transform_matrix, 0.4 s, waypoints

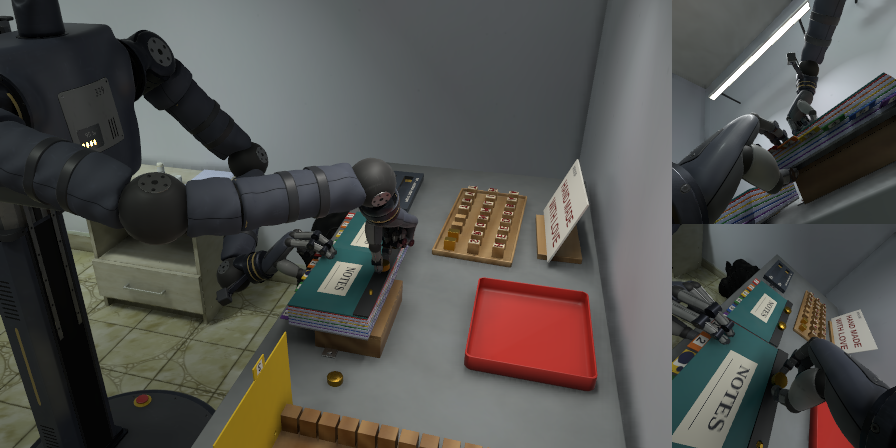R 619 84 891, 0 0 -100, 8 100 0, 9, tips 16 30 124, 15 64 125, 6 45 63, -10 42 56, -22 42 51. L 501 114 848, 99 2 -17, -17 -1 -99, 34, tips 15 -21 124, 23 -71 125, 7 -71 125, -11 -43 55, -22 -42 51. Base. Camera 846 -816 1433, -29 84 -45, 95 32 -2
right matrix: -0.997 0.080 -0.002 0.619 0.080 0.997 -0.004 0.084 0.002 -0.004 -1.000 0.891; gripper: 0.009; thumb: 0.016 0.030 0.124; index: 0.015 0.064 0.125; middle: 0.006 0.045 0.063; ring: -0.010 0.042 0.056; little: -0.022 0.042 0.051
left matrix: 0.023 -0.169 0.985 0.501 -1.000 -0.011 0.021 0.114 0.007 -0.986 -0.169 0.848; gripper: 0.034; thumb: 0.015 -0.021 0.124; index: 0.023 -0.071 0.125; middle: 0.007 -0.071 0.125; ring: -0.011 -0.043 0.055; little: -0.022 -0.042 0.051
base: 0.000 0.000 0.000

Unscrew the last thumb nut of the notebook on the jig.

right matrix: -0.997 0.082 -0.001 0.619 0.082 0.997 -0.006 0.084 0.001 -0.006 -1.000 0.895; gripper: 0.000; thumb: 0.016 0.044 0.120; index: 0.017 0.049 0.120; ring: -0.010 0.044 0.055; little: -0.021 0.042 0.051
left matrix: 0.024 -0.190 0.981 0.500 -1.000 -0.010 0.022 0.115 0.006 -0.982 -0.191 0.848; gripper: 0.019; thumb: 0.020 -0.067 0.103; index: 0.021 -0.048 0.118; middle: 0.006 -0.052 0.118; ring: -0.010 -0.044 0.055
